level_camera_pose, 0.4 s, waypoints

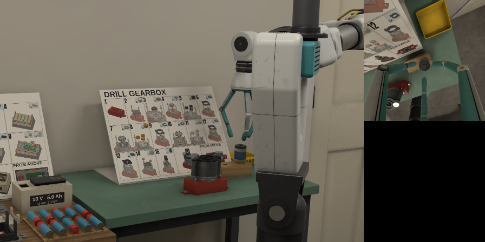R 204 368 1842, 0 100 0, 94 0 -35, 52, tips 0 -33 200, 28 16 200, -28 16 200. Base. Camera 500, 1 18 98, 100 -4 0
R551592711500600500594500465052t500500500i500500500m500500500 B500500500

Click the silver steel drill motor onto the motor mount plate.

R551606711500600500593500464052t500501500
